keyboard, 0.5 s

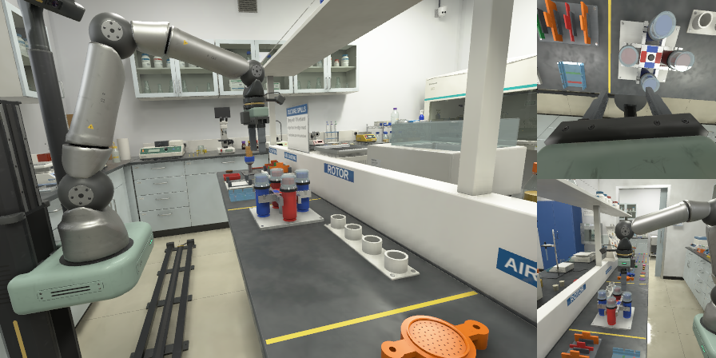R -38 68 847, 1 100 0, 39 0 -92, 68. Camera 283, -1 20 98, 100 5 0

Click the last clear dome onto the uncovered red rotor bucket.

> a27 r7 s6
